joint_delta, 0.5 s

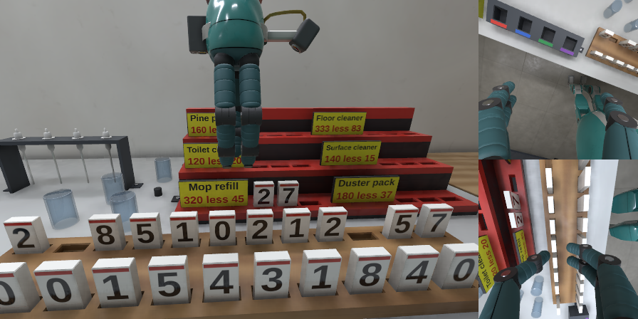R joints 111 58 -88 109 -72 80 88, 420 -117 151, -5 1 -100, -95 30 5, 25, tips 0 -21 146, 12 21 147, -12 21 147. L joints 135 96 -100 115 -61 96 -45, 361 320 295, 0 0 -100, 0 -100 0, 126, tips 0 75 145, 12 -74 147, -12 -74 147. Torso joints 471. Base. Head -21 18. Camera 195 -33 216, 89 -34 -31, -36 -93 0

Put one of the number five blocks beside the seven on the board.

R498360471533444425665499t500500500i500499500m500499500 L502500501501501501501500 B500500500
